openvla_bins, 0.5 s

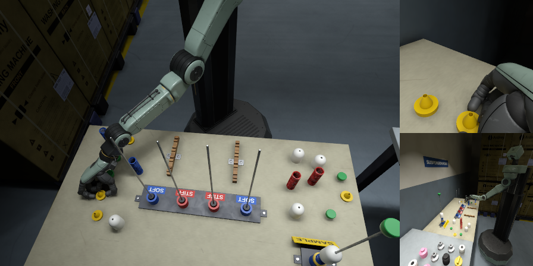R -370 242 948, 14 89 44, -99 16 -1, 20, tips 23 29 129, 23 84 130, 8 52 89, -13 49 80. Base. Camera 888, -8 -56 -83

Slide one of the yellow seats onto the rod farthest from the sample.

128 128 128 128 128 128 6 128 136 125 129 119 124 128 128 125 128 128 125 128 128 128
